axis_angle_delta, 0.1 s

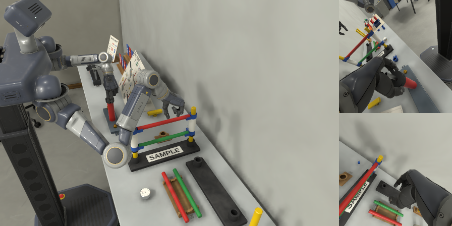R 541 -271 344, 0 0 -100, 100 -1 0, 17, tips 15 24 124, 15 70 125, 6 44 74, -10 40 66, -22 39 59. L 342 218 177, -1 0 -100, 5 100 0, 49, tips 17 -13 125, 24 -77 126, 6 -77 126, -10 -42 56, -22 -42 51. Base. Camera 173 -1099 1012, 31 75 -59, 93 -37 2

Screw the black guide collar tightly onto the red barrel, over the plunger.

right position: 0.0 0.0 0.0; gripper: 1.7; thumb: -0.1 -0.1 0.0; index: 0.0 0.0 0.0; middle: 0.0 0.0 0.0; ring: 0.0 0.0 0.0; little: 0.0 0.0 -0.1
left position: 0.0 0.0 0.0; gripper: 6.3; thumb: -0.1 0.6 0.0; index: 0.0 -0.7 0.0; middle: 0.1 -0.9 0.0; ring: 0.0 0.1 0.4; little: 0.1 0.2 0.4
base: 0.0 0.0 0.0
